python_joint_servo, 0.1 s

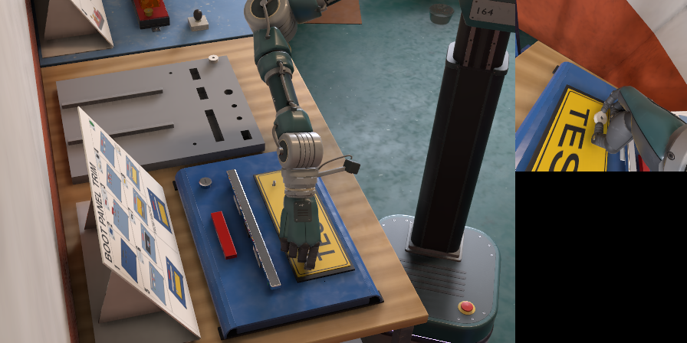R joints 45 59 -68 89 55 -36 18, 570 -281 47, 0 -3 -100, 95 31 0, 11, tips 17 28 107, 18 64 108, 7 45 63, -10 42 56, -22 41 51. Torso joints 760. Base. Camera 1623 -112 1271, -71 -18 -68, -26 97 1
arm.servo_j([0.783, 1.035, -1.192, 1.550, 0.959, -0.635, 0.316])
arm.gripper.move(0.011)
arm.move_thumb(0.017, 0.028, 0.107)
arm.move_index(0.018, 0.064, 0.108)
arm.move_middle(0.007, 0.045, 0.063)
arm.move_ring(-0.010, 0.042, 0.056)
arm.move_little(-0.022, 0.041, 0.051)
torso.move(0.760)
base.move(0.000, 0.000, 0.000)

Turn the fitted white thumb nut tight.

arm.servo_j([0.614, 0.963, -0.966, 1.618, 0.617, -0.861, 0.730])
arm.gripper.move(0.000)
arm.move_thumb(0.020, 0.053, 0.093)
arm.move_index(0.023, 0.040, 0.093)
arm.move_middle(0.007, 0.044, 0.063)
arm.move_ring(-0.011, 0.042, 0.056)
arm.move_little(-0.021, 0.041, 0.052)
